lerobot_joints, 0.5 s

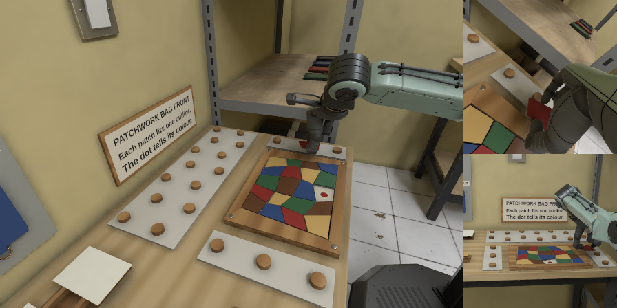R joints 10 3 97 -39 -97 89, 485 -201 26, 7 -4 -100, -23 -97 2, 20, tips 23 29 129, 23 83 130, 8 54 76, -13 51 68. Torso joints 780. Base. Camera 696 404 384, 2 -85 -53, -100 1 -4
{"j1.pos": 9.8, "j2.pos": 3.4, "j3.pos": 96.8, "j4.pos": -38.7, "j5.pos": -96.6, "j6.pos": 88.7, "grip.pos": 18, "thumb_x.pos": 22.7, "thumb_y.pos": 28.5, "thumb_z.pos": 129.1, "index_x.pos": 22.7, "index_y.pos": 82.6, "index_z.pos": 130.2, "middle_x.pos": 7.9, "middle_y.pos": 53.5, "middle_z.pos": 76.4, "ring_x.pos": -13.5, "ring_y.pos": 50.9, "ring_z.pos": 67.6, "t1.pos": 779.7, "forward.pos": 0.0, "left.pos": 0.0, "turn_left.pos": 0.0}

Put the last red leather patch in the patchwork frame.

{"j1.pos": 4.7, "j2.pos": -8.8, "j3.pos": 109.5, "j4.pos": -29.7, "j5.pos": -75.9, "j6.pos": 58.6, "grip.pos": 5, "thumb_x.pos": 22.7, "thumb_y.pos": 35.5, "thumb_z.pos": 126.6, "index_x.pos": 23.6, "index_y.pos": 75.6, "index_z.pos": 127.7, "middle_x.pos": 8.0, "middle_y.pos": 54.5, "middle_z.pos": 75.8, "ring_x.pos": -13.4, "ring_y.pos": 51.9, "ring_z.pos": 67.0, "t1.pos": 779.7, "forward.pos": 0.1, "left.pos": 0.0, "turn_left.pos": 0.0}
